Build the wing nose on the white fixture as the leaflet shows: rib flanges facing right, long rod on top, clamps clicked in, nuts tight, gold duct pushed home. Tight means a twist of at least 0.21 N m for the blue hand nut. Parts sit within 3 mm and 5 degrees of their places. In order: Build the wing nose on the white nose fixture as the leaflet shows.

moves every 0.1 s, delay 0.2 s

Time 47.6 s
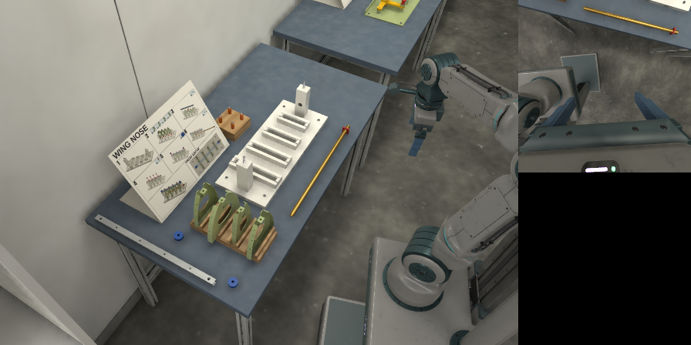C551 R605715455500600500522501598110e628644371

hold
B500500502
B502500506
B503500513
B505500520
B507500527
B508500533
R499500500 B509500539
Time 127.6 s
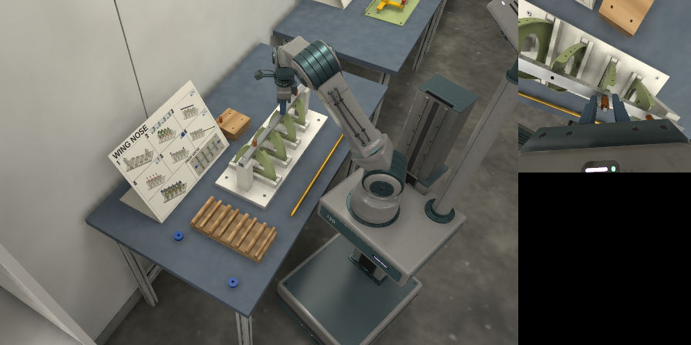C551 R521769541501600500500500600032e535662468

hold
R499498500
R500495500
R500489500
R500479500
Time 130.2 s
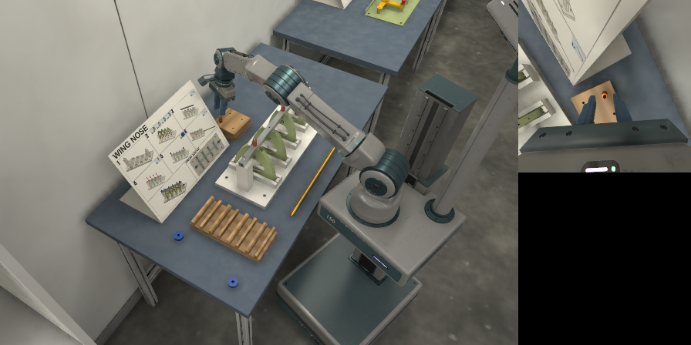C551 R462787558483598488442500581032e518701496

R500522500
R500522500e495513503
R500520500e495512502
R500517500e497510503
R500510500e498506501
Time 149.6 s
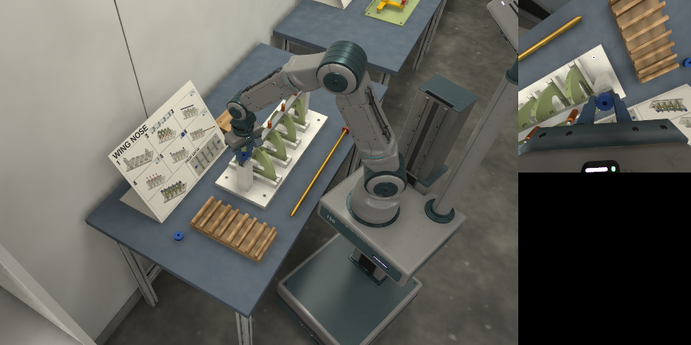C551 R488767482500600500421501438031e547651451

R500500500499523500500
R500500500500545500500
R500500500500557500500
R500500500500559501500
R500500500500560500500
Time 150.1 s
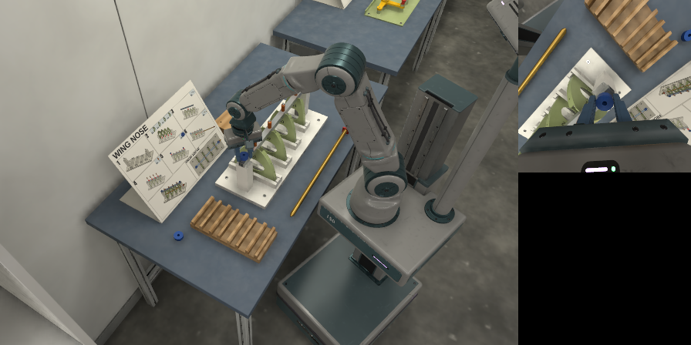C551 R488767482501600500403501475031e546651449

R500500500500561500500e492503484
R501500500500561500500
R501500500500561500500
R501500500500560500500
R501500500500560500500
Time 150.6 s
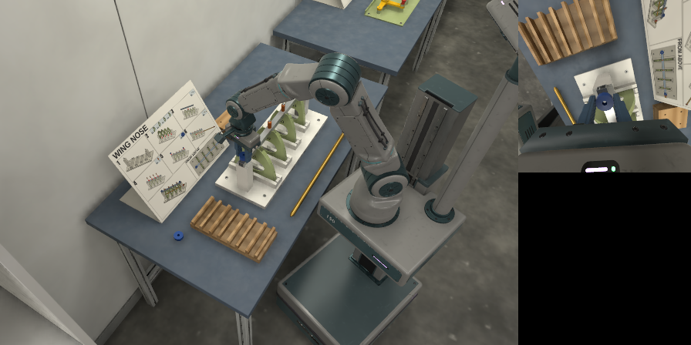C551 R488767482501600500435501576031e543653442

R501500499500561500500e491507480
R501500499500561500500
R501500499500560500500
R501500499500560500500
R501500499500561500500e488512476
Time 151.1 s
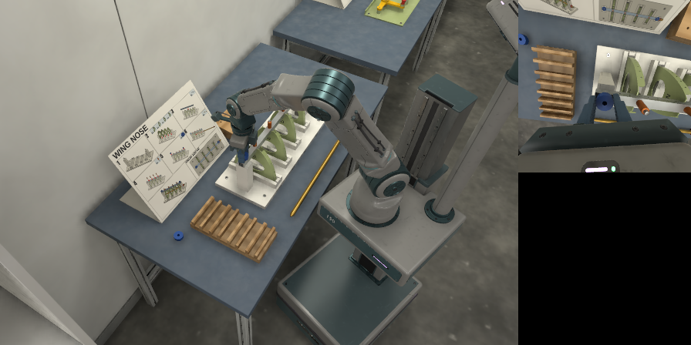C551 R488767483500600499539501592031e538656433

R501500499500561500500
R501500498500560500500
R501500498500560500500
R501500498500561500500e485520475
R501500498500561500500
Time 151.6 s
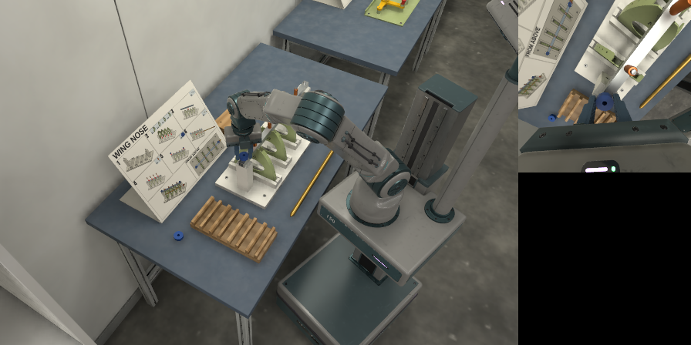C551 R488767483500600500600500506031e532662422

R500500498500560500500
R500500498500560500500
R500500498500558500500e486525480
R500500498500552500511
R500500498500532500500
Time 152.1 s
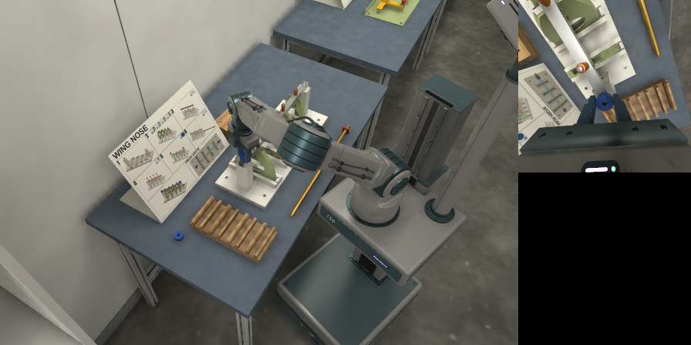C551 R488767483500600500550500413031e525673411

R501500500500509500500
R500500501500480500500
R500500500500457500500e509484511
R500500500500445500500
R500500501500441500500
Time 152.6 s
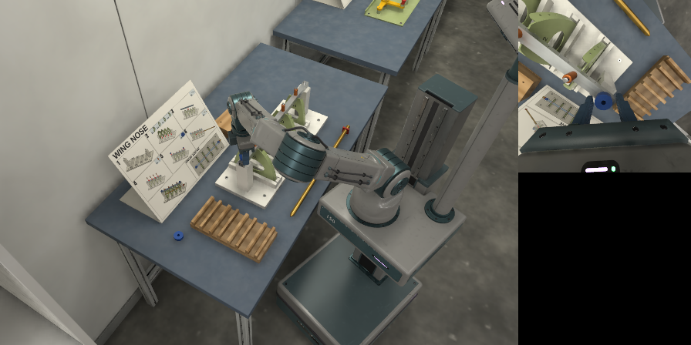C551 R488767482500600500534500406042e522678407

R500500501500440500500
R500500500500439500500e514480520
R500499500500439500500
R500499500500440500500
R500499500500440500500
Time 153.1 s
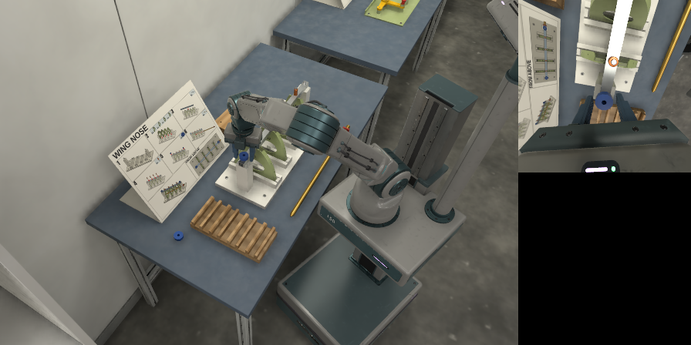C551 R488767483500600500599500486042e529666417

R500500500500439500500e511487520
R499500500500439500500
R500500500500440499500
R500500500500440500500
R500500500500440500500
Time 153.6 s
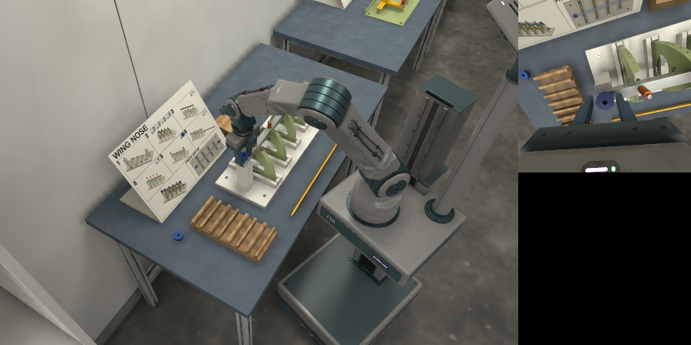C551 R488767483500600499556501583042e536658429

R500500500500440500500
R500500500500440500500
R500500500500439500500e507495513
R501500500500439500500
R500500499500440500500
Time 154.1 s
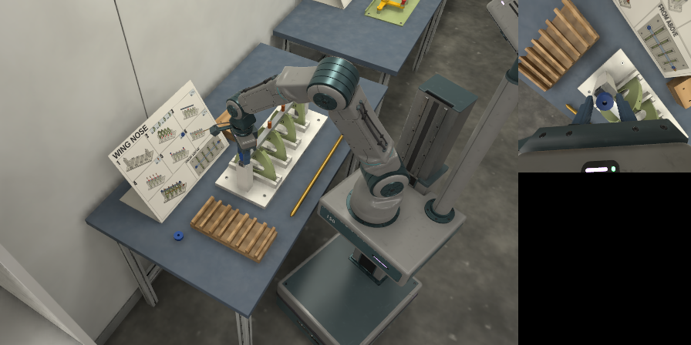C551 R488767483501600499451501587042e541654440

R500499500500440500500
R500499500500439500500
R501500500500440500500
R501500500500442500500
R500500500500448500478
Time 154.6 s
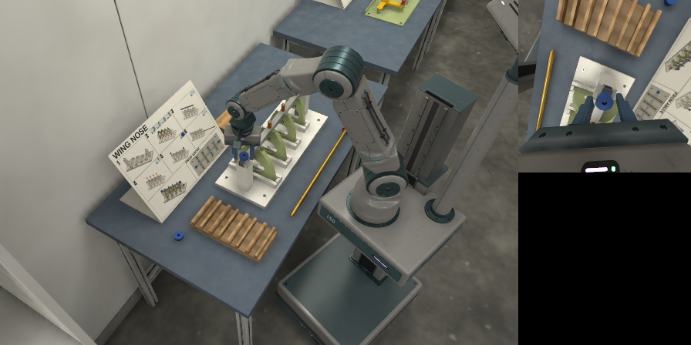C551 R488767482501600500400501494042e545652447

R500500500500468500500
R500500500
hold
R500500500500500501500
hold
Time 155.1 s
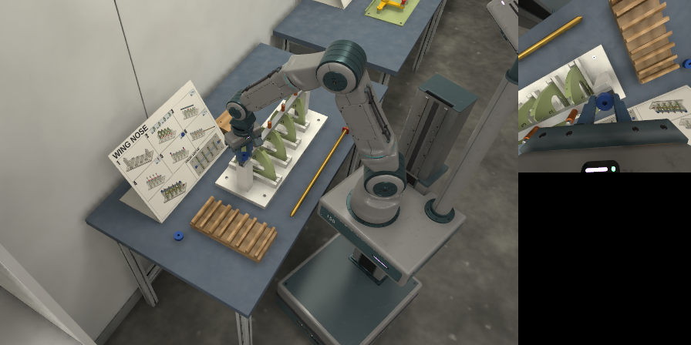C551 R488767482501600500421501438030e547651452

R500500500500500500500
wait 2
R500500500500523500500
R500500500500545500500e494502488
R500500500500557500500
R500500500500560500500
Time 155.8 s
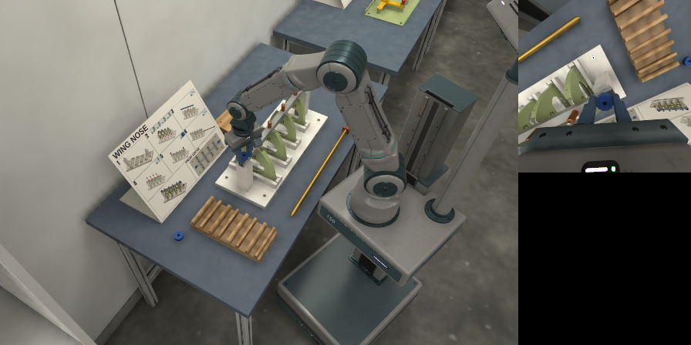C551 R488767482500600500414500448030e547651451

R500500500500561500500
R500500500500561500500
R501500500500561500500
R501500500500561500500e492504483
R501500500500561500500
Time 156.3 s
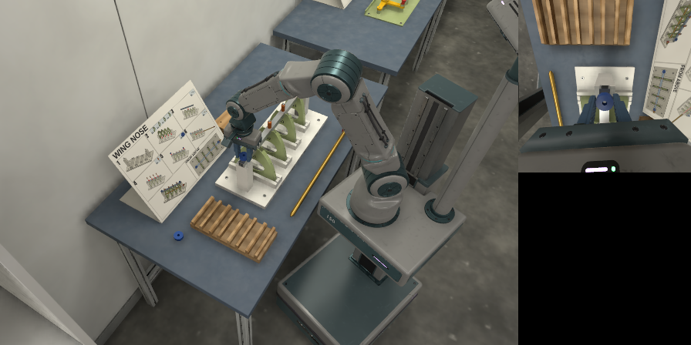C551 R488767482501600500414501552030e543653444

R501500499500561500500
R501500499500561500500
R501500499500561500500e491508480
R501500499500561500500
R501500499500561500500
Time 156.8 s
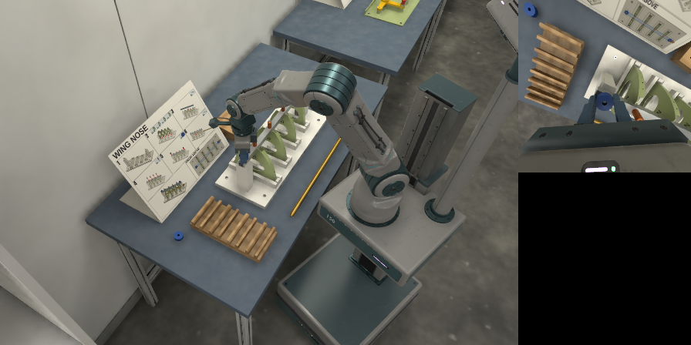C551 R488767483500600499509501600030e539655436

R501500498500561500500e488512477
R501500498500561500500
R501500498500561500500
R501500498500561500500e486518475
R501500498500561500500
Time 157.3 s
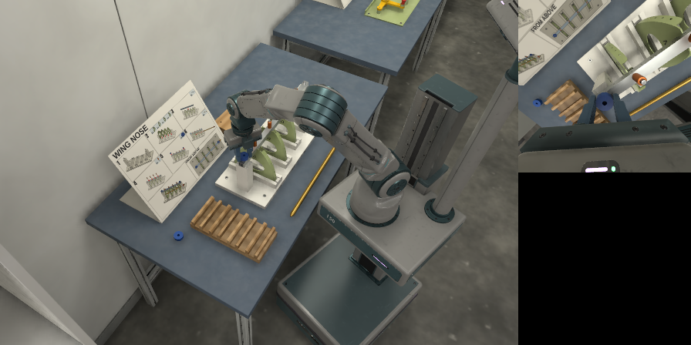C551 R488768483500600500594500535030e533661424

R500500498500560500500
R500500498500558500500
R500500498500552500512e488522480
R500500498500533500500
R500500498500509500500
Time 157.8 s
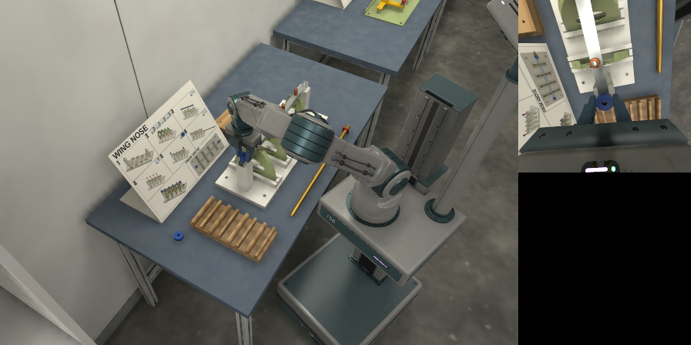C551 R488768483500600500574500432030e526671413

R500500501500480500500
R500500501500457500500
R500500500500444500500e512479518
R501500500500440500500
R500500500500439500500
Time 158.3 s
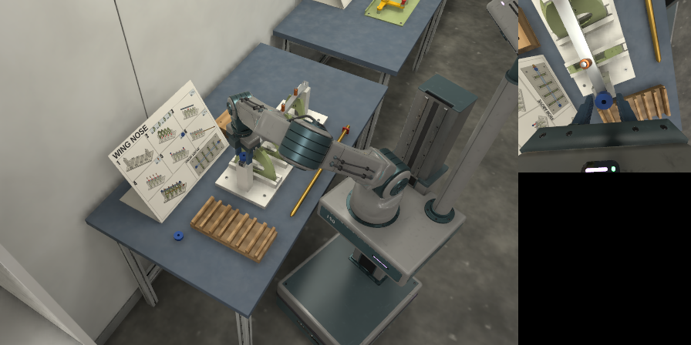C551 R488768482500600500575500434042e526671413

R500500500500439500500
R500499500500439500500e513485521
R500500500500439500500
R500500500500439500500
R500499500500439500500
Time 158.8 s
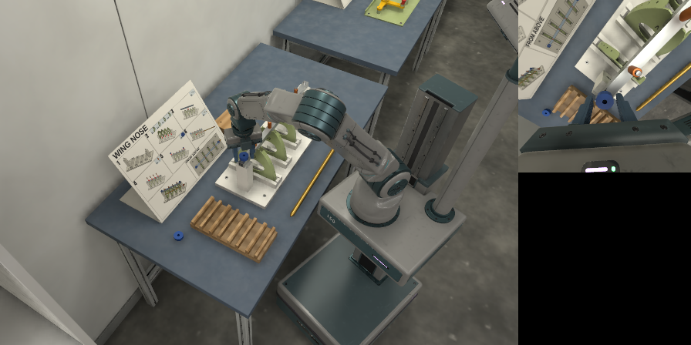C551 R488768482500600499593500538042e533661424

R500499500500439500500
R500500500501440500500
R500500500501440500500e508494515
R500500500500439499500
R500500500500439499500
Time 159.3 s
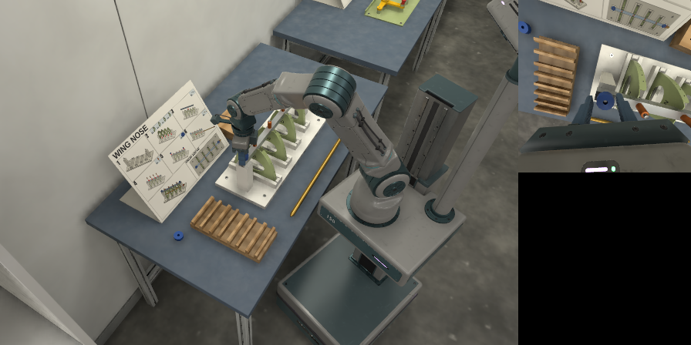C551 R488768482500600500506500600042e540655436

R500500500500439500500
R501500500500439500500
R501500500500439500500
R500500500500439500500
R500499500500440500500e505498510
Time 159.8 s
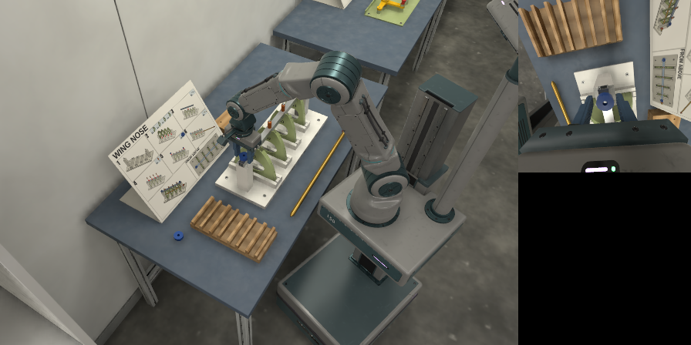C551 R488768482501600500413501549042e543652444

R500500500500442500500
R500500500500448500478
R500500501500468500500
R500499500500488500500
hold
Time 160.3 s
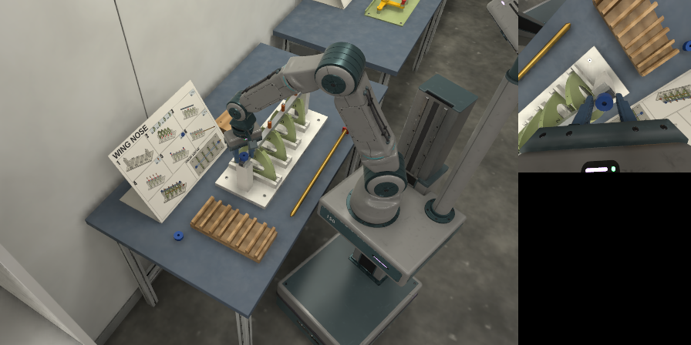C551 R488768482500600500415500448032e546651451

hold
hold
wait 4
R500498500500522500500
R500498500500545500500
R500498500500556500500
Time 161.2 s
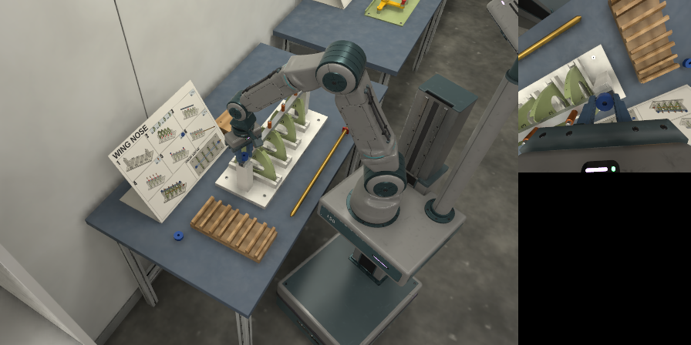C551 R488768482500600500421500439031e547651451

R500498500500559500500
R500498500500561500500
R500498500500561500500e493503484
R500498500500560500500
R501498500500560500500
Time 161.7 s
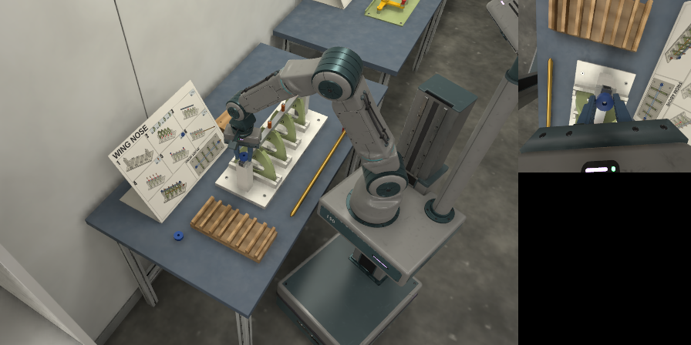C551 R488768482501600500405501531031e544652446

R501498499500560500500
R501498499500561500500e492505481
R501498499500561500500
R501498499500560500500
R501498499500560500500
